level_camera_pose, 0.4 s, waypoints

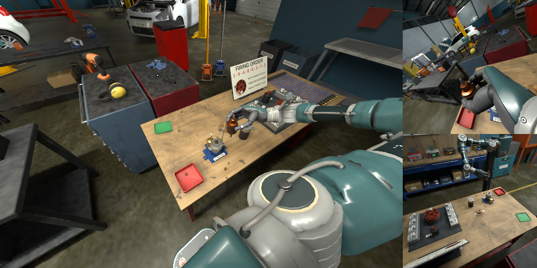R 128 394 381, -80 35 -49, -54 -5 84, 36, tips 15 22 124, 21 72 125, 3 74 125, -12 71 122, -28 71 109. Base. Head -38 50. Camera 1550, 0 77 64, 100 0 0
R532599345420535451446495584036t500500500i500500500m500500500r500500500l500500500 B500500500 E500500

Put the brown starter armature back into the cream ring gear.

R521602360419537455447486584021t503531489i500483496m501491497r500497499 E501500
